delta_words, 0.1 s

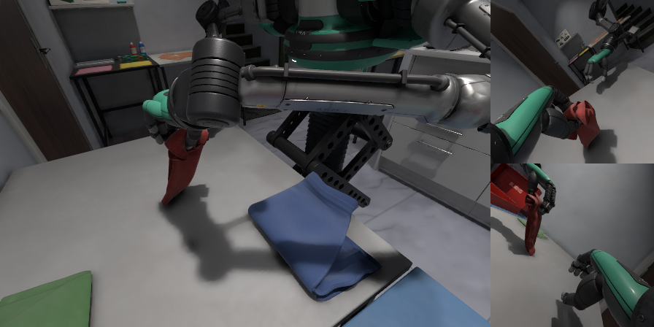R -165 262 593, -38 82 -44, -54 -58 -61, 41, tips 14 19 124, 21 74 125, 4 74 125, -13 75 122, -27 77 110. L -121 191 363, -25 91 34, 53 42 -74, 8, tips 16 -36 124, 21 -59 126, 3 -58 126, -13 -51 121, -28 -53 109. Base. Camera 487, -3 57 82, 100 5 0

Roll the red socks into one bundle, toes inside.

R open 1t500500500i500500500m500501500r500500500l500500500 L left 2 up 3 away 4 tipaway 0 close 7t500491497i500510497m501505498r500500500l500500500
